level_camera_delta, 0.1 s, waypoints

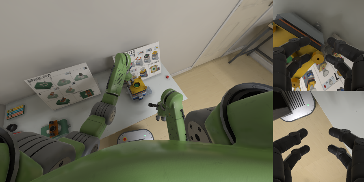R 156 671 171, 0 100 0, 16 0 99, 37, tips 18 -27 146, 18 26 147, -18 26 146, -18 -26 146. L -78 694 419, 0 100 0, -85 0 52, 29, tips 19 23 147, 18 -22 146, -18 -23 146, -18 22 146. Base. Camera 855, 0 89 45, 100 0 0

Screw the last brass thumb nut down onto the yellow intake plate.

R500500500499498500501t500499501i500501500m500499500r500501500 L512500498500424500501t500500500i500500500m500501500r500500500 B500500500
